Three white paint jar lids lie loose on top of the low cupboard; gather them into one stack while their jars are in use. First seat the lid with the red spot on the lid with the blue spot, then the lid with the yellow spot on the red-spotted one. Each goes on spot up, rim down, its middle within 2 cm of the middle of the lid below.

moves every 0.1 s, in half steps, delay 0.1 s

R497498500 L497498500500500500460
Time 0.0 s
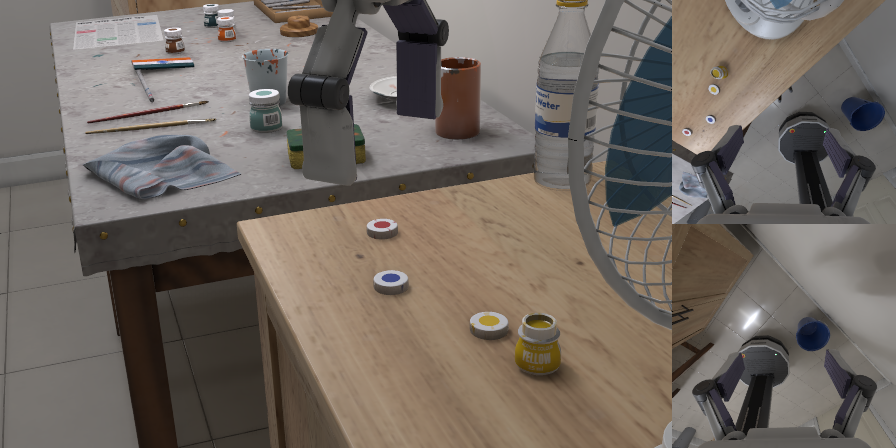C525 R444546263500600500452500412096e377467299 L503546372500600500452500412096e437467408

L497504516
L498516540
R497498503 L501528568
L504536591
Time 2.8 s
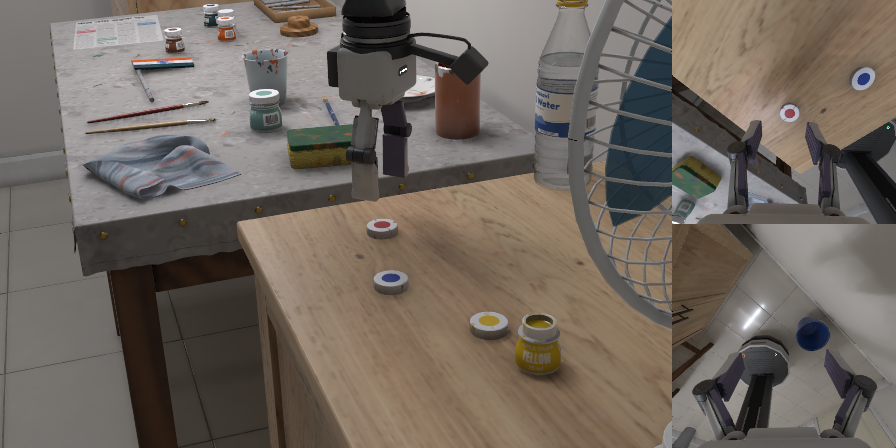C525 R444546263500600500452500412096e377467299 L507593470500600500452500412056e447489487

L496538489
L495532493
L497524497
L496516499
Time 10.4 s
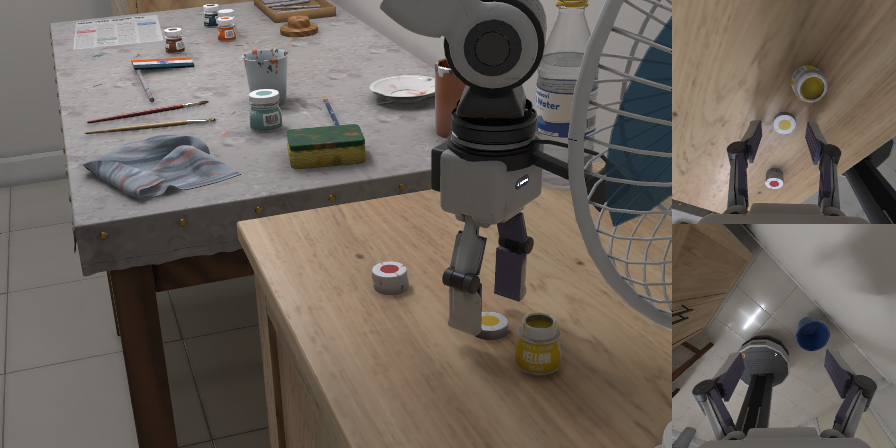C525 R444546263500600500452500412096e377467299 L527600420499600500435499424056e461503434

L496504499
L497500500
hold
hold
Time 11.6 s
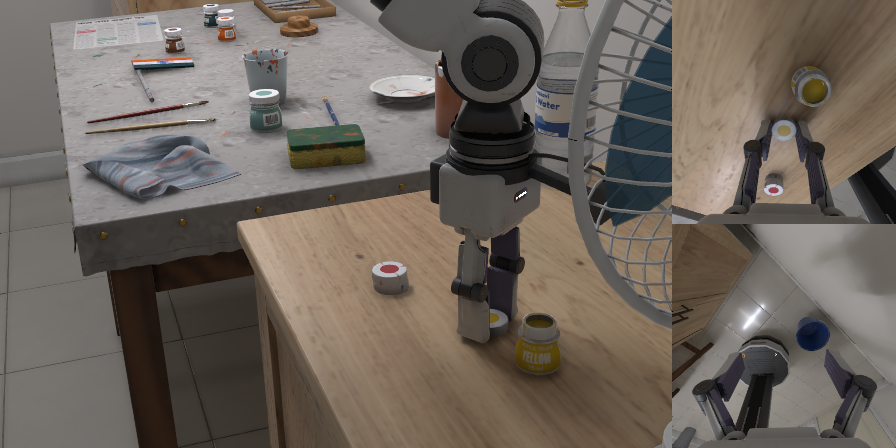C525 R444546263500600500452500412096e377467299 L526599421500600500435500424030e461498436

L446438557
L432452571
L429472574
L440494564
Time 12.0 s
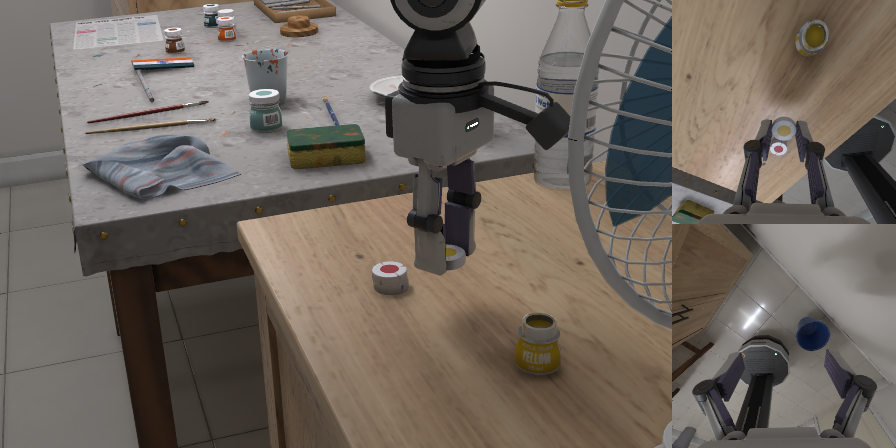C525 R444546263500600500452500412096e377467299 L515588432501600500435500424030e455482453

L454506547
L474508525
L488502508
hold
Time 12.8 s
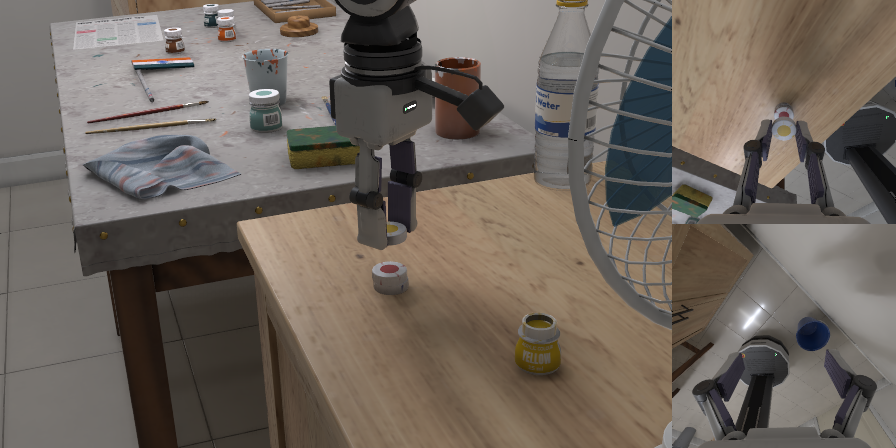C525 R444546263500600500452500412096e377467299 L507591441500600501435500424030e454483460

L497526500
L496514499498500499500
L496506499
hold
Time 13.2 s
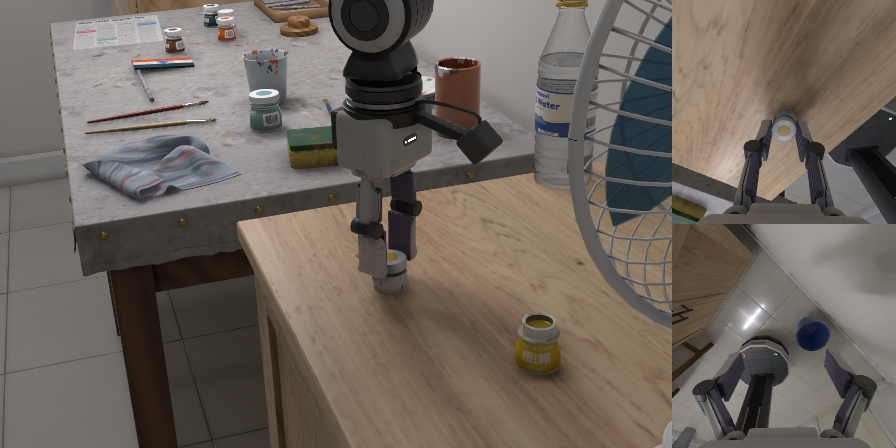C525 R444546263500600500452500412096e377467299 L507597440500600500435500424030e455485459

hold
L497498500
hold
L497498500500500500525
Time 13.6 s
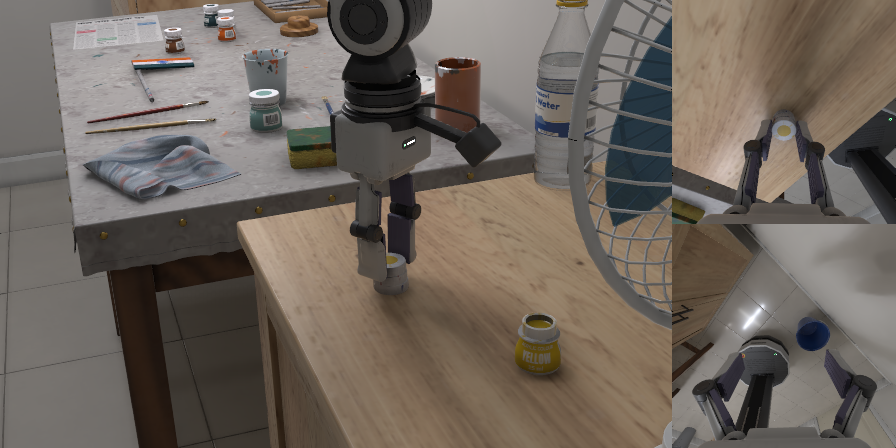C525 R444546263500600500452500412096e377467299 L507597441500600500435500424030e455485459

hold
hold
hold
L497494500
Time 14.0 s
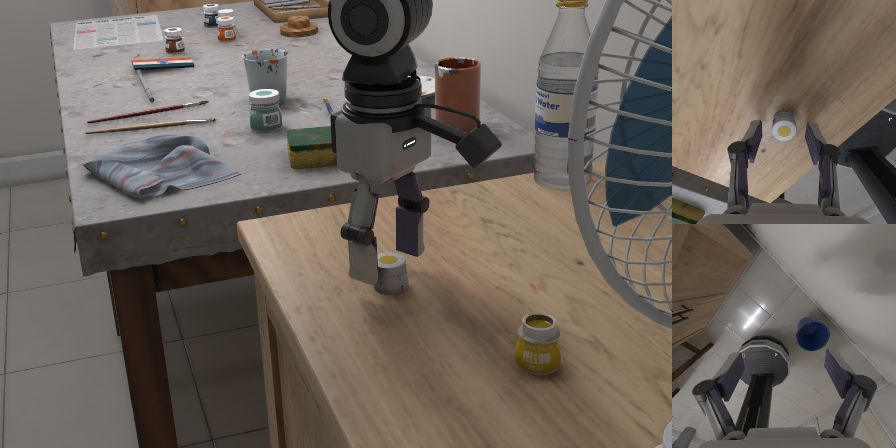C525 R444546263500600500452500412096e377467299 L507597441500600500435500424055e455485459

L496478499
L493460499
L487438500
L482422500
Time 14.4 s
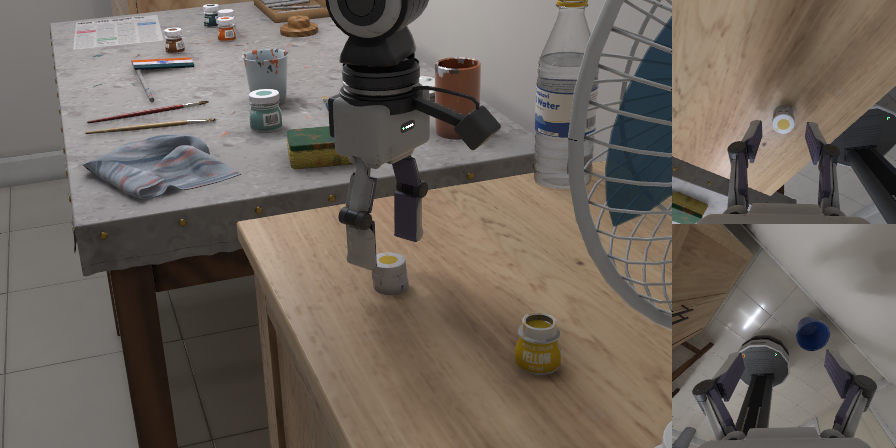C525 R444546263500600500452500412096e377467299 L506590440500600500435500424055e453481462

L476414501
L473418501
L476432501
L482450500
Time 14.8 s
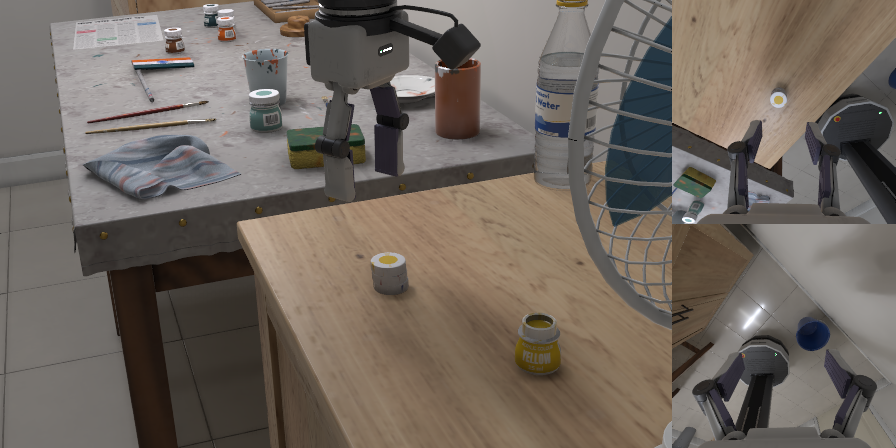C525 R444546263500600500452500412096e377467299 L502574441500600500435500424055e445471468

L490472500
hold
hold
hold
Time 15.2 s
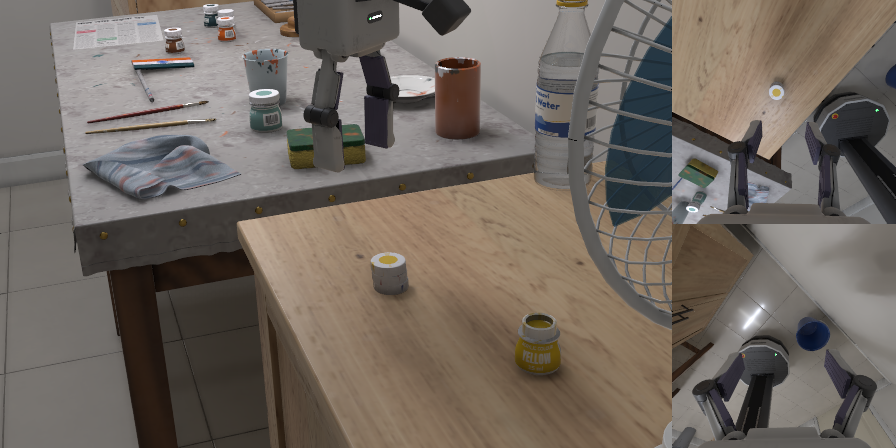C525 R444546263500600500452500412096e377467299 L501571441500600500435500424055e444469469

hold
hold
hold
hold
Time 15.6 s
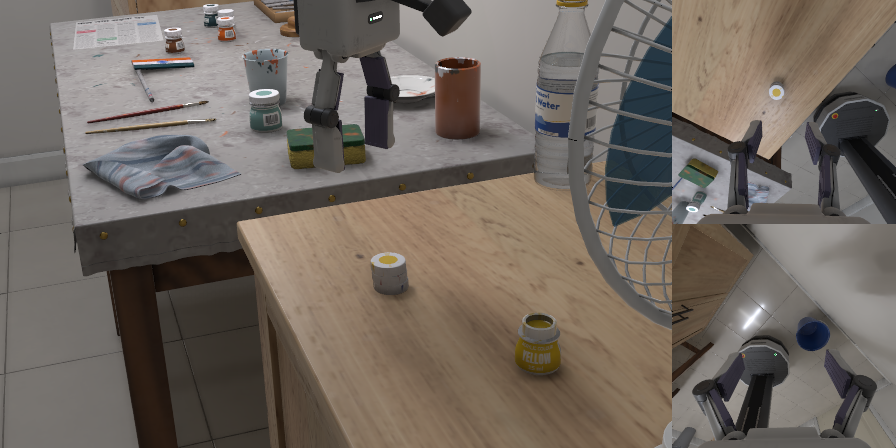C525 R444546263500600500452500412096e377467299 L501571441500600500435500424055e444469469

hold
hold
hold
hold
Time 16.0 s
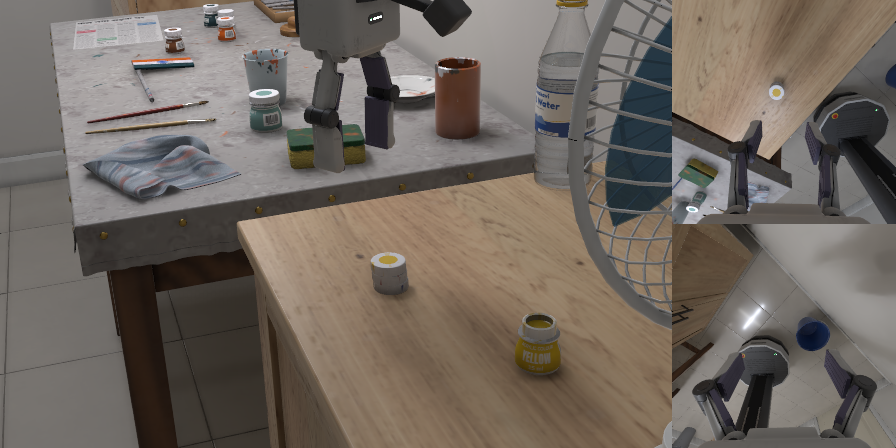C525 R444546263500600500452500412096e377467299 L501571441500600500435500424055e444469469

done
